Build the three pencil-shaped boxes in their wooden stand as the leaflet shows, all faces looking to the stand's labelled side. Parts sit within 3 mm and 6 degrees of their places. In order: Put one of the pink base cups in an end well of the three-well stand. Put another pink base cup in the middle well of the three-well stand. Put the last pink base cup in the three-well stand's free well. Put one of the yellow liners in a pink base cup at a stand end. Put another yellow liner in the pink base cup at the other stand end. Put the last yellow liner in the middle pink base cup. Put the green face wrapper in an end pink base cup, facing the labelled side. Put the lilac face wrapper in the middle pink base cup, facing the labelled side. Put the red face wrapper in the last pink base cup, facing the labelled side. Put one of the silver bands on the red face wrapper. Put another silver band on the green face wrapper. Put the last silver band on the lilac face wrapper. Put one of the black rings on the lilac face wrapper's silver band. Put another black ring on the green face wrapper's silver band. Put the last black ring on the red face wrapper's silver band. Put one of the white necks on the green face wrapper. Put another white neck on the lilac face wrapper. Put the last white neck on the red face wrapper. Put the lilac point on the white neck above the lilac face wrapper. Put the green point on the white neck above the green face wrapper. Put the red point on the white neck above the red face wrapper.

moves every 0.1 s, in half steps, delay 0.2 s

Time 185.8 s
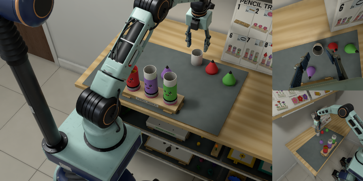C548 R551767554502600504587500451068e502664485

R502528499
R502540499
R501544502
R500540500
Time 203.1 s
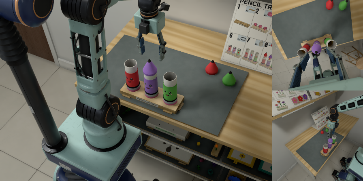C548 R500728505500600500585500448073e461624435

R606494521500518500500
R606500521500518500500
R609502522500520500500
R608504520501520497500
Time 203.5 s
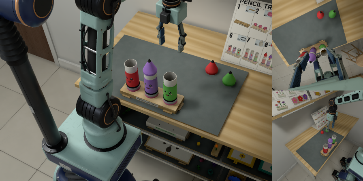C548 R521723509499600500578500438073e468626443

R608506520501518497500
R606520521501518497500
R598540518501518497500
R591558517501516497500
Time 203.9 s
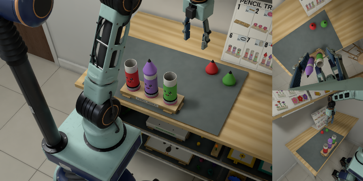C548 R545725513499600499569500427073e481632455

R584568516501516497500
R582576517502516499500
R580576516502514499500
R573580513501512497500
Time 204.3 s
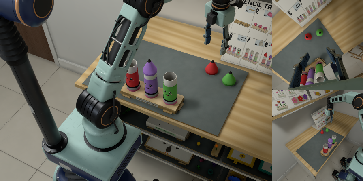C548 R564737517499600499559500419073e496643465

R564588513501510497500
R547582510501508497500
R528570506
R511550504503502496500
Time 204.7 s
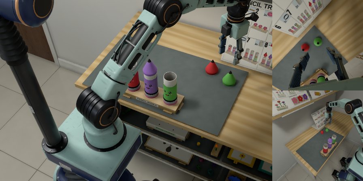C548 R580755520499600499552500414073e510658472

R503530501
R500514500
R498506501
R498504501
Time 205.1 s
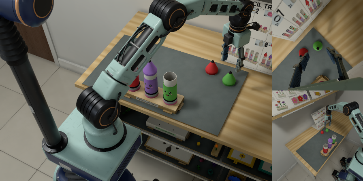C548 R582765520500600500551500414073e513664475

hold
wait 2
R504508500
R506520499
R504538500
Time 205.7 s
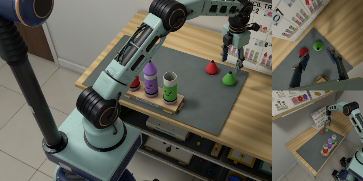C548 R582765520500600500551500414073e513664475

R502552499
R500558500
R500556500
R500556500
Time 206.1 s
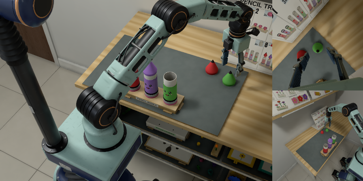C548 R583773520500600500551500414073e516668476

R500554500
R500542500
R500528500
R500514500
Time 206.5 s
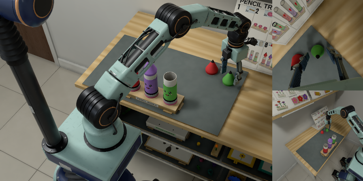C548 R583785520500600500551500414073e518674478

hold
hold
R500500500500500500480
hold
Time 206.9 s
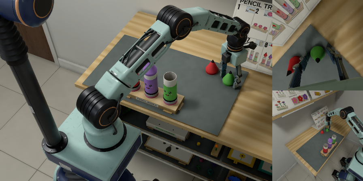C548 R583789520500600500551500414073e519676478

hold
hold
hold
hold
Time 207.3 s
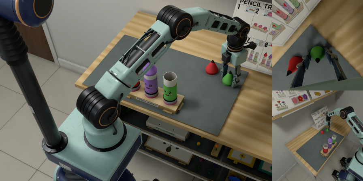C548 R583789520500600500551500414056e519676478

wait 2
R497488499
R492472497
R478444491
R461422484
R445414478
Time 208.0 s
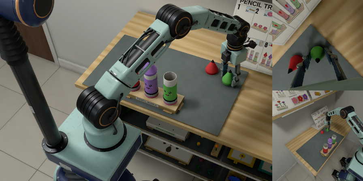C548 R582786520500600500551500414056e518674478

R435418472
R430422472
R429424470
R429426470
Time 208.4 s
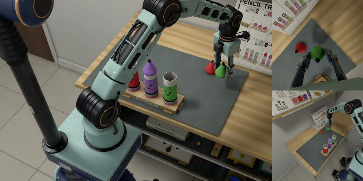C548 R571769516501600501551500414056e507656472

R428426471
R427426469
R424428468
R417442467
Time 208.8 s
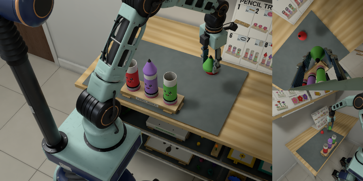C548 R556753509501600501551500414056e493641463

R408460463
R404480460
R404492460
R413498465
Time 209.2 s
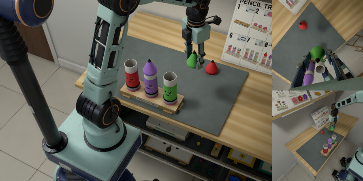C548 R538741502501600501551500414056e478630451

R430500472
R452504479
R472506489
R489510496
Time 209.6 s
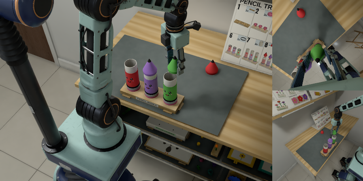C548 R520740495501600501550500414056e467625440

R497512499
hold
R500504500
hold
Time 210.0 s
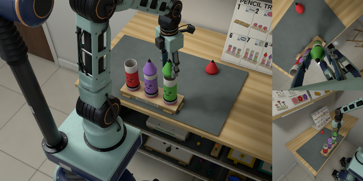C548 R516742493500600500551500414056e466625438

hold
hold
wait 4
R500506500
R500510500
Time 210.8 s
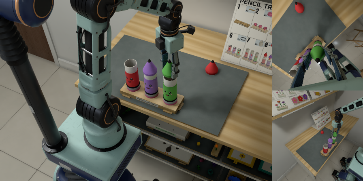C548 R516742493500600500550500414056e466625439

R502512499
R502512499
R502514499
R500514500
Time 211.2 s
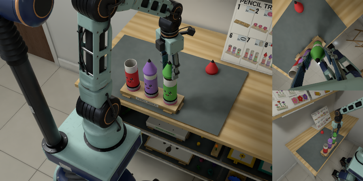C548 R516744493500600500550500414056e467625440

R500512500
R500512500
R500514500
R500514500
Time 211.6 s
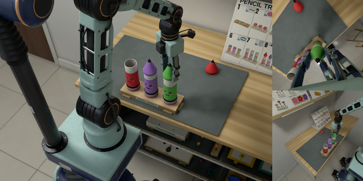C548 R516747493500600500550500414056e468625441

R501512502
R501510502
R500506500
hold
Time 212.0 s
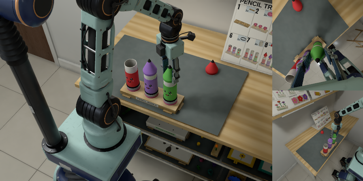C548 R516750494500600500550500414056e469626443

hold
hold
R500502500500500500514
hold
hold
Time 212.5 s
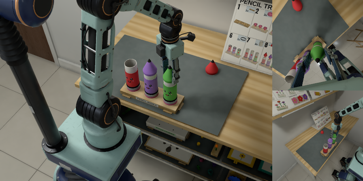C548 R516750493500600500551500414056e469626443

hold
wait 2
R500492500
R500478500
R504458504
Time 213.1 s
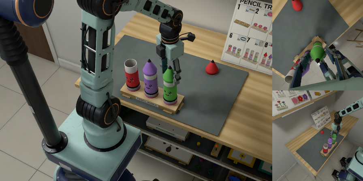C548 R516750493500600500551500414070e469626443

R513442513
R532448529498500501504
R553470548
R569492564
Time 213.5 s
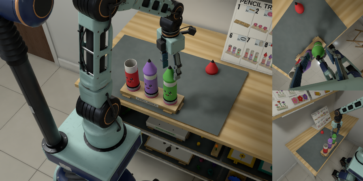C548 R517742495500600501551500414070e467625440

R578502573
R581502574
R584502575502500499500
R582504576
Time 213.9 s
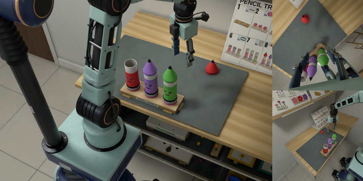C548 R531738507499600499550500414074e476630452

R583510577
R578526573
R572546565
R565568559
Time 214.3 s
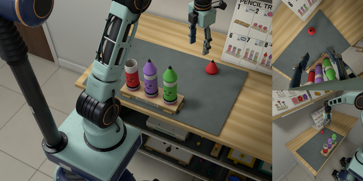C548 R549739523499600499550500414074e490641467

R554584551
R538584537
R521574521
R510556511
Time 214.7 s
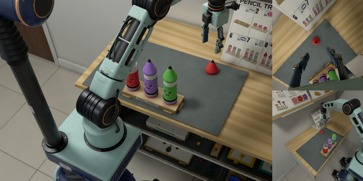C548 R563752536499600499551500414074e502658479

R504532503
R500516500
R500506500
hold
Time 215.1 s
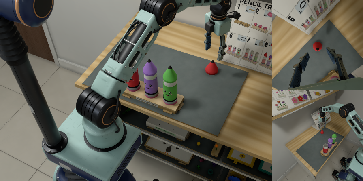C548 R567764539499600500551500414074e506665483

R498502501
hold
R500500500
hold
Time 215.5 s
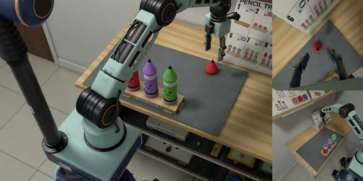C548 R567765539500600500551500414074e506665483

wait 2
R500508500
R500520500
R500538500
R500550500
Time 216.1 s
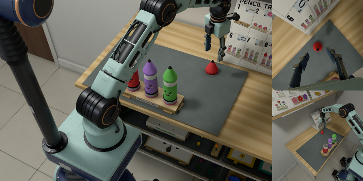C548 R567766539500600500551500414074e506666483

R500556500
R500558500
R500556500
R500552500
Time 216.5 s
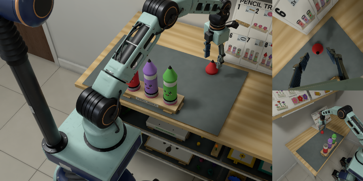C548 R567777539500600500551500414074e508670485

R500540500
R499528498
R500514500
hold
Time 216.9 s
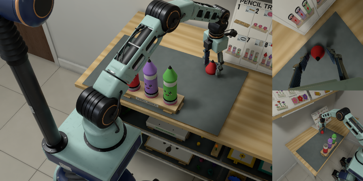C548 R567787539500600500551500414074e510675487

hold
R500500500500500500479
hold
hold
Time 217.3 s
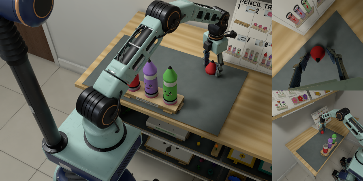C548 R567789539500600500551500414074e510676487

hold
hold
hold
hold
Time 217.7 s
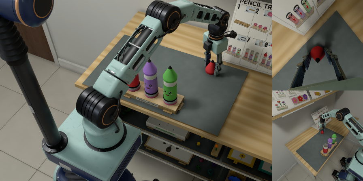C548 R567789539500600500551500414055e510676487

hold
R495488498
R484470495
R464442491
R446424486
R433416482
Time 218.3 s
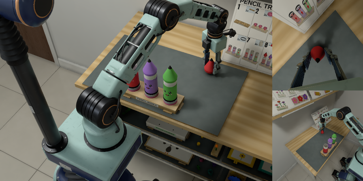C548 R564784538500600500550500414055e509673486

R428420480
R423420480
R423422480
R423420480
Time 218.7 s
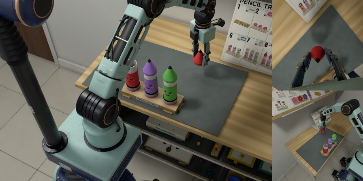C548 R550767535501600501550500414055e498655480

R423422480
R423424480
R423422480
R423422480
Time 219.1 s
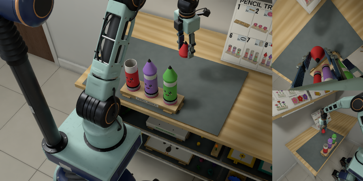C548 R533750530500600501550500414055e485641471

R422422478
R418430478
R412442476498500501500
R403462475
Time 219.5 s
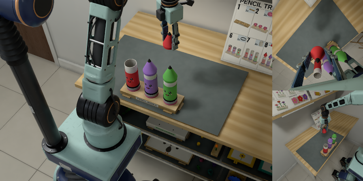C548 R516733526500600501550500414055e473631459

R395480474
R395496474
R401508475
R415532477
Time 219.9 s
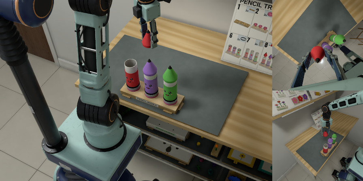C548 R495726520501600501550500414055e463626446

R437552482
R463560489
R484556495
R495540498
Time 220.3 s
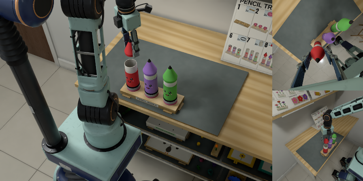C548 R478734516501600500550500414055e459624440

R498522501
R500510500
hold
R500502500
